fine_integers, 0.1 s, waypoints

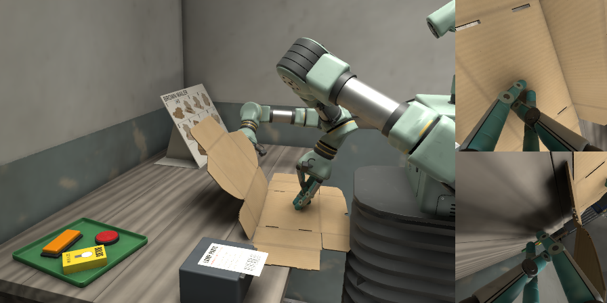R 596 -235 873, 3 78 -62, -33 59 73, 29, tips 0 34 130, 13 12 155, -15 8 155. L 375 -84 850, 42 11 -90, 88 19 43, 28, tips 0 -33 130, 12 -11 155, -15 -8 155. Base. Camera 260 904 1286, 29 -91 -29, -95 -31 0
59573,-23523,87290,-4393,26479,12722,2931,0,3361,13006,1262,1195,15496,-1500,794,15517,37472,-8382,84997,17781,22055,5191,2836,0,-3337,13032,1165,-1148,15459,-1458,-838,15529,0,0,0

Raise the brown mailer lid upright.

57364,-24931,83643,-1708,29398,10968,3088,0,3278,13099,1278,1193,15497,-1470,754,15503,37588,-8169,83792,17816,21976,5347,4514,0,-3349,13059,2366,-3249,15659,-1375,-1033,15535,-47,18,1
